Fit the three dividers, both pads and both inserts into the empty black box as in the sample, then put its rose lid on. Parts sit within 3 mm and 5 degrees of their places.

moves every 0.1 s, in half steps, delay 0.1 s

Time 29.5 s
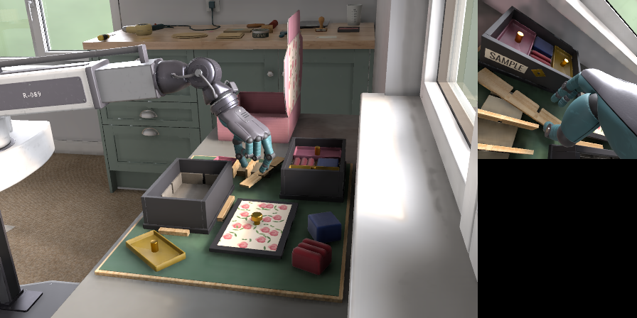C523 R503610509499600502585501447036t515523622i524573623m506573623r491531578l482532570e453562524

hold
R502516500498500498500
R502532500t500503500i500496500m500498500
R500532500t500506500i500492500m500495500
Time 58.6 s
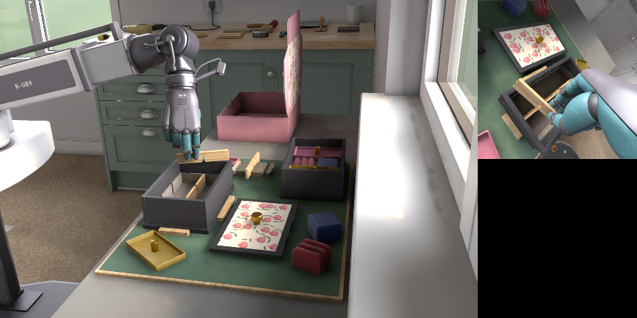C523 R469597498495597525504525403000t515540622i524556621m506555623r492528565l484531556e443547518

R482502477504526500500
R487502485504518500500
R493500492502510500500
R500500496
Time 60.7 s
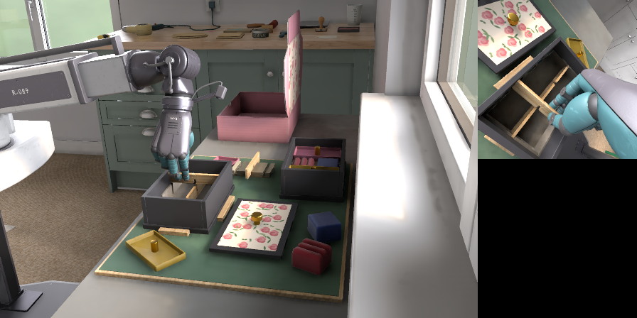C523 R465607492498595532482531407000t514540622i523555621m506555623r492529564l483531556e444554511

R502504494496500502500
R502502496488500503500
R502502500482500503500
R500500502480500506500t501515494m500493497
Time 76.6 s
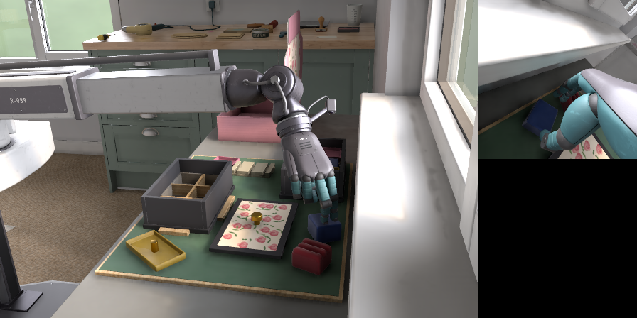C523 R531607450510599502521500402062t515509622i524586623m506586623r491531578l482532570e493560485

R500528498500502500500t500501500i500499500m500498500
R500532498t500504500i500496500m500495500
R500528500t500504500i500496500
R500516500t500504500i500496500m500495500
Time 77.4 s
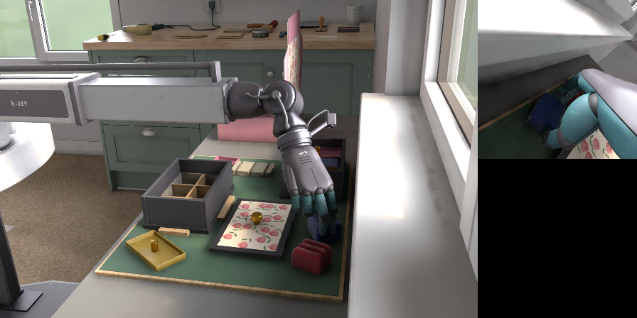C523 R531614450510599502520499402051t515513622i524580623m506579623r491531578l482532570e494566485

Rt500508499i500498500m500496499r500500499l501500499
Rt501518497i499493499m500491498r501499496l501499496
Rt502523496i499490499m500488497l502499496
R500496500i499489499r500499496l502499496
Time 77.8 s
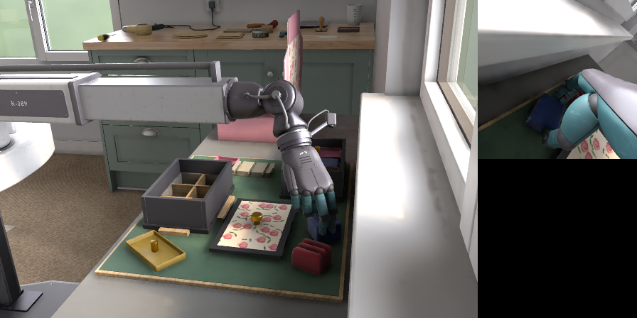C523 R531614450510599502520500402049t515514622i524578623m506578623r491531577l482532569e494566485

R496478500i499488499m499487497r500499496l502500496
R488458505500502500500r500499496l501500496
R462454521500508500500t501521495r500499496l501499496
R435462539500514500500t501522495m500489498r500499496l501499496
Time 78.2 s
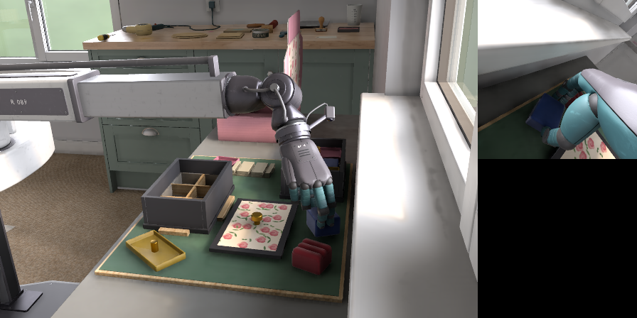C523 R530609450510599501519499402048t515514622i524577623m506577623r492530572l483531563e492561486

R419468546500518502500r500499496l500500496
R416472549502520502500r500499496
R416472549502520502500r500499496
R416472549500520502500
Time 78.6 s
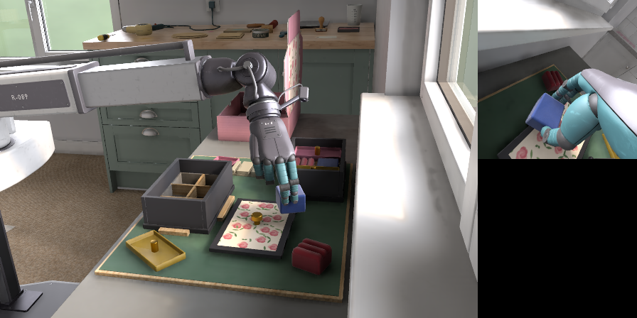C523 R514602460511599500507500400048t515515622i524577623m506578623r492528568l483531558e480555496

R416474549500520502500r500500497l500500499
R416474551500518502500
R416472549502518502500
R416474549502520502500
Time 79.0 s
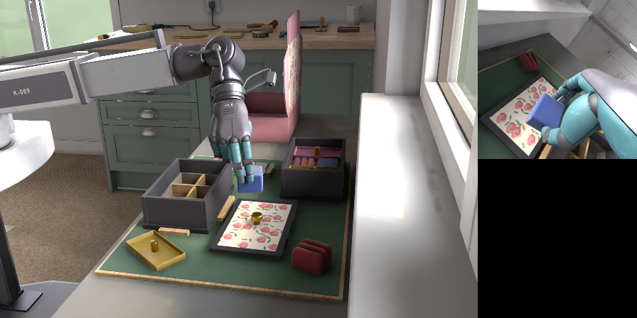C523 R495595471511599499492499400048t515515622i524577623m506578623r492528565l483531557e465550507

R420478548500520502500
R425488544500518502500
R444508530502512502500
R469526518502506502500
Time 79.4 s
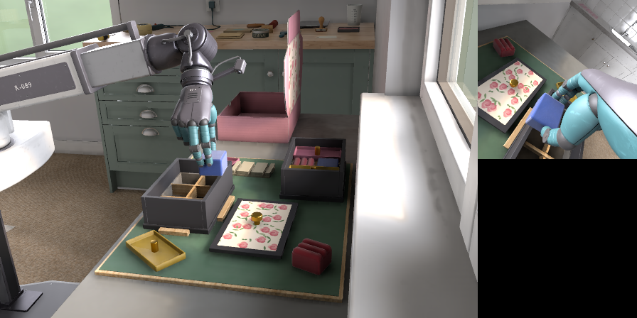C523 R477591481511599497478500402048t515515622i524577623m506578623r492528565l483531557e451547516

R489522507500504502500
hold
hold
hold
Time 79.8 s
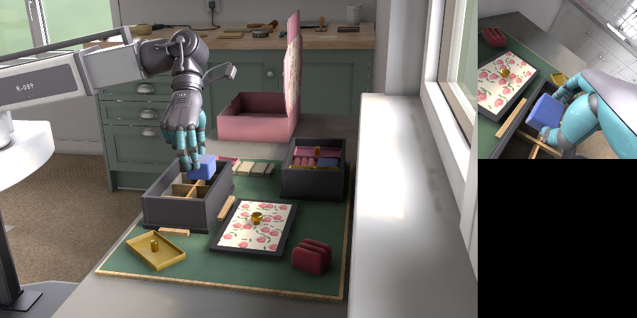C523 R473594483510599497475500403048t515515622i524577623m506578623r492528565l483531557e448550519

R502522498
R502542498502500502500
R502544500
R500538500
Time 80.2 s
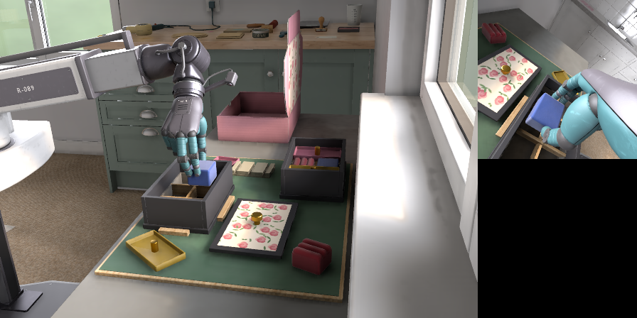C523 R473599483509600498475500403048t515515622i524577623m506578623r492528565l483531557e448553518

R500530500
R500524498
R502528498
R502530498
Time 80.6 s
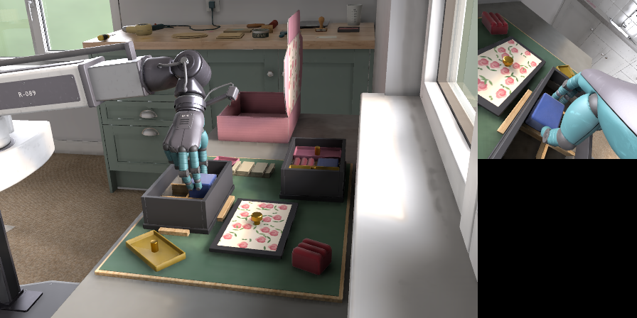C523 R473606483509600498475500403048t515515622i524577623m506578623r492528565l483531557e448559518

R500518500
R500506500
hold
hold
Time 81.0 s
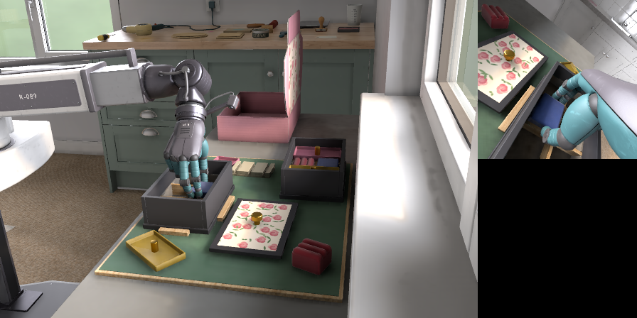C523 R473610483509600498475500403048t515515622i524577623m506578623r492528565l483531557e448563518

Rt501516497i499492499m500491498
R500502498t500506499i500497500m500497499
Rt500499500i500501500m500501500r500500501
Rr500500499
Rt500499500i500501500m500501500r500500499
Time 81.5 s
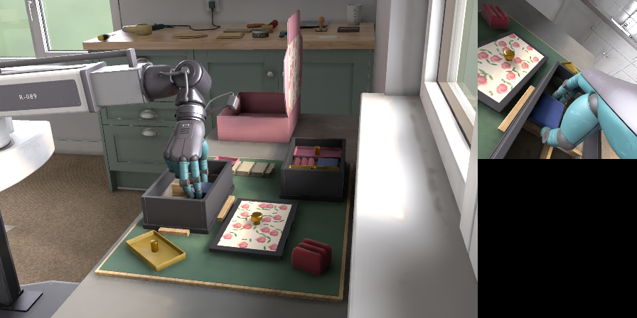C523 R473610483509600498475500403051t515513622i524579623m507579623r492528565l483531557e448563518

R502498498t500499500m500501500r500500499
R502478498500498500500t500497500i500503500m500503500
R506454496500496500500t500495500i500505500m500507500r500500503l500500503
R515440483500490500500t500497500i500505500m500505500r500501506l500500505
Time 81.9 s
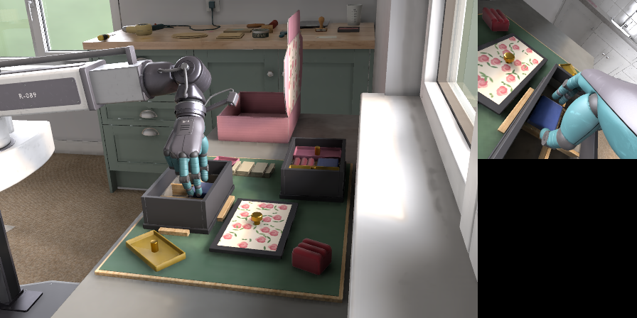C523 R473607483509600498476500403055t515511622i524581623m507581623r492528565l483531557e448561518

R528438470500482502500t500501500i500502500m500502500l500501510
R541462457500474502500t500501500i500502500m500501500r499503507l500500506
R550490446500468502500r499502505
R552504442500466502500t500499500r499502505l500500502
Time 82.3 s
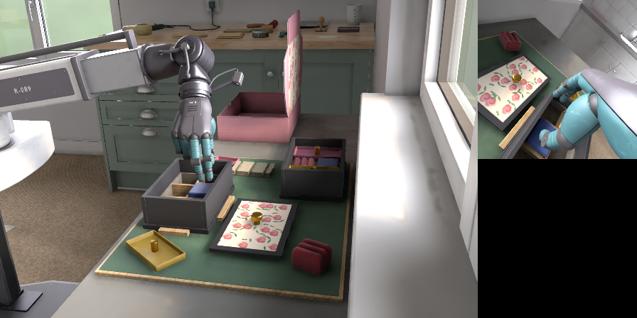C523 R480597476508600500491500400060t515510622i524585623m507585623r492530574l483531565e451551513

R552510442500466502500l500501503
R552514444498466500500l500502505
R554514442498466500500r500500501
R552514442498466500500
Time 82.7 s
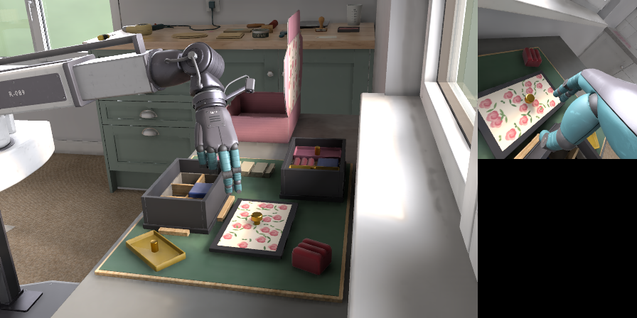C523 R491599464505600501517500401062t515509622i524586623m507586623r491531578l482532569e457552500

R552514442498466500500l500500502
R552514444498466502500
R554514444498464502500
R552514442498464500500
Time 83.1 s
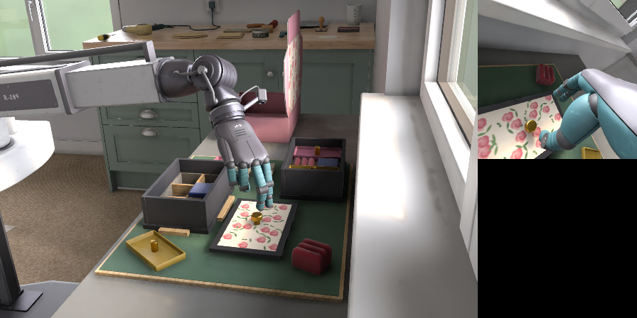C523 R503601451503600502542500409062t515509622i524586623m507586623r491531579l482532570e463554487

R552514444498466500500
R552514444498466500500
R552514444498466500500
R550514444498466500500
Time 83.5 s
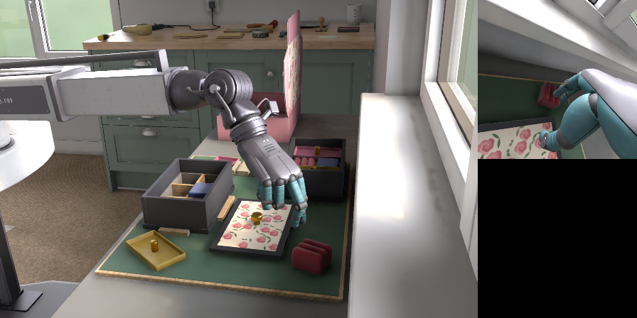C523 R514604439501600501564500423062t515509622i524586623m507586623r491531579l482532570e470556472

R548514448498468500500
R539512459498476500500
R528508472500482500500
R515504485
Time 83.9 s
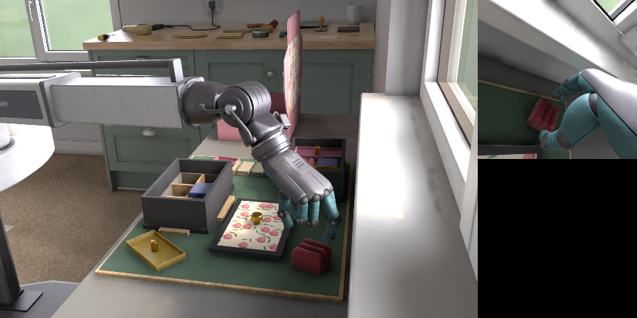C523 R523606429500600500579500439062t515509622i524586623m507586623r491531579l482532570e478558458

R506502496500498498500
R500500500
hold
hold
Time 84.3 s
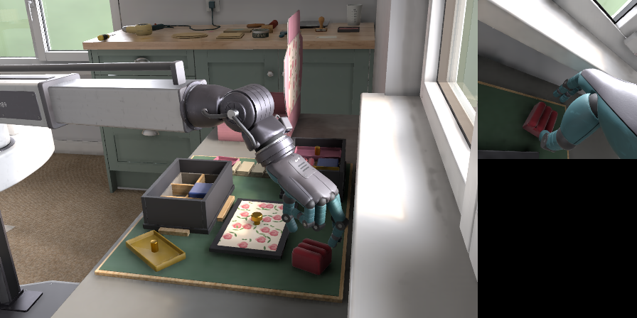C523 R524607427500600500580500441062t515509622i524586623m507586623r491531579l482532570e479559455

hold
R500514502500498500500
R498528502500496500500t500502500i500499500m500498500
R498532500t500506500i500495500m500495500
R500530500
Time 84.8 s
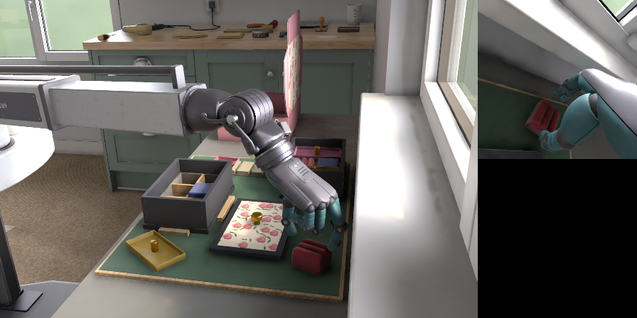C523 R524609428500600500581500442062t515509622i524586623m507585623r491531579l482532570e478561455

R502518500i500496500m500495500
Ri500496500m500495500
Rt500496500i500496500m500495500
Ri500496500m499500500
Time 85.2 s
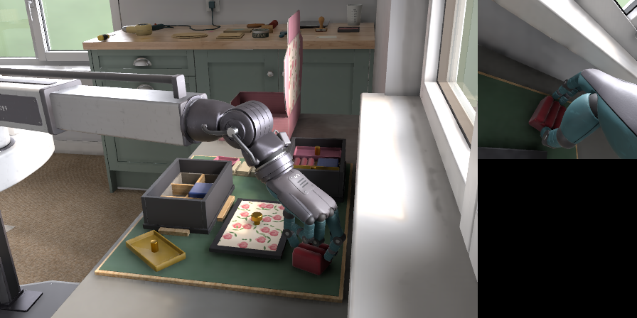C523 R524614428501600500581500442052t515514622i524580623m507580623r491531579l482532570e478565455

Rt500504499i500499500m500498499
Rt501514498i499496500m500494499r500499496l500500498
Rt501522496i499492499m500490497l501499496
Rt501521496i499489499m499489497r500499496
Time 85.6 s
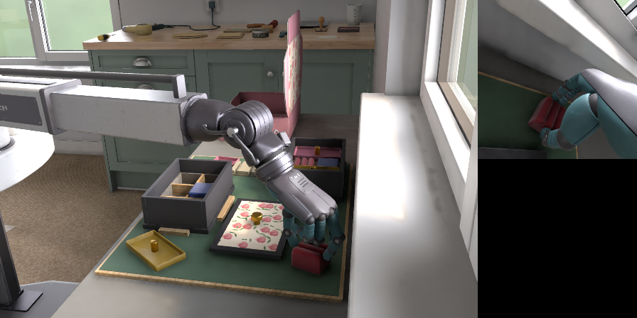C523 R524614428500600500581500442050t515514622i524578623m506578623r491531578l482532570e478565455

Rt501521496i499487499m499487497r500499496l502500496
Rr500499496l502500496
Rr500499496l501500496
R498500502t501522495r500499496l501499496
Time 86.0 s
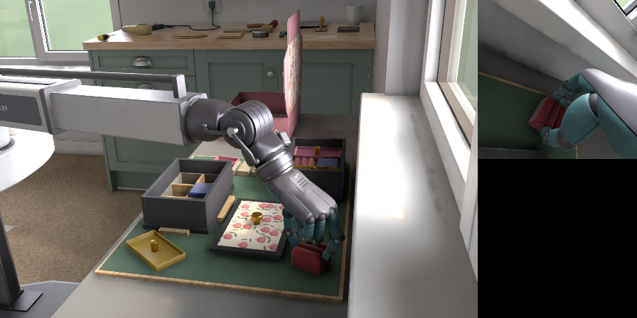C523 R524613428501600500581500442048t515514622i524577623m506577623r491530573l484531564e478565455

Ri499489498r500499496l500499496
R500500500r500499496
Rm500488497r500499496l500500498
Ri499489499r500500496l500501498
